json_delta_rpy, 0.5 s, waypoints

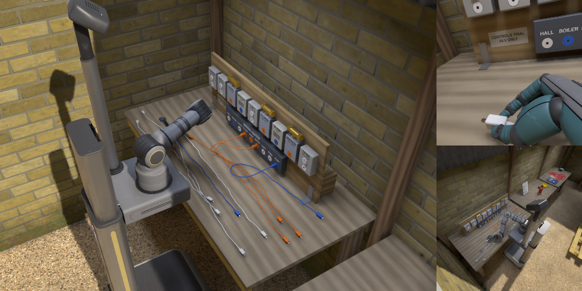R 363 412 37, 15 80 -58, 98 -18 0, 4, tips 13 26 105, 13 48 106, 5 37 60. Base. Camera -296 -1196 1318, 37 68 -63, 87 -49 -1

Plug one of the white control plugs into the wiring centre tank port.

{"arm": {"position": {"x": 0.4, "y": 0.2, "z": 16.0}, "grip": 0.00, "thumb": {"thumb_x": 2.0, "thumb_y": 14.0, "thumb_z": -4.0}, "index": {"index_x": 1.2, "index_y": -10.6, "index_z": -3.7}, "middle": {"middle_x": 0.0, "middle_y": 0.0, "middle_z": -4.1}}, "base": {"forward": 0.2, "left": 0.0, "turn_left": 0.0}}
